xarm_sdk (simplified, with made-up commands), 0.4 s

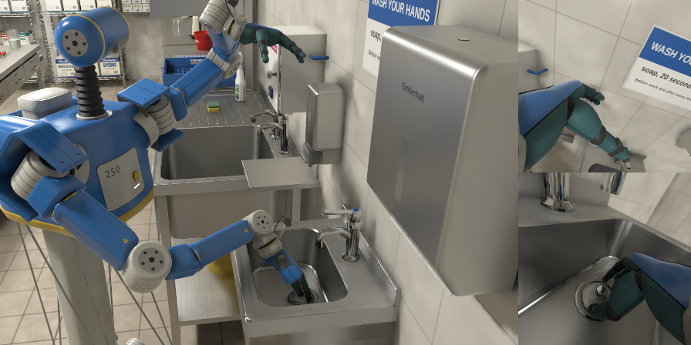R 627 87 874, 24 29 -93, 78 -63 0, 34, tips 15 13 124, 15 81 125, 7 42 70. L 489 264 1463, 72 -46 -51, -51 -86 5, 96, tips 15 12 123, 21 -106 124, 4 -106 125. Base. Camera 959 -894 1734, -38 82 -44, 91 42 0
right.set_servo_cartesian([627.4, 87.0, 873.8, -180.0, -22.0, 50.8])
right.set_gripper_position(301)
right.move_thumb(15.1, 13.0, 123.5)
right.move_index(15.4, 81.4, 124.8)
right.move_middle(6.6, 42.4, 69.6)
left.set_servo_cartesian([489.0, 263.6, 1462.7, 174.2, -59.1, -25.9])
left.set_gripper_position(850)
left.move_thumb(15.1, 11.9, 123.1)
left.move_index(21.2, -105.6, 124.3)
left.move_middle(4.1, -106.1, 125.3)
base.move(0.0, 0.0, 0.0)

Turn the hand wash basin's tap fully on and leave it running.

right.set_servo_cartesian([627.0, 87.0, 900.9, -180.0, -22.0, 50.8])
right.set_gripper_position(258)
right.move_thumb(15.1, 16.0, 124.5)
right.move_index(15.4, 77.4, 125.8)
right.move_middle(6.6, 43.4, 73.6)
left.set_servo_cartesian([488.6, 263.3, 1462.7, 174.3, -59.1, -26.0])
base.move(-0.2, -0.1, 0.0)
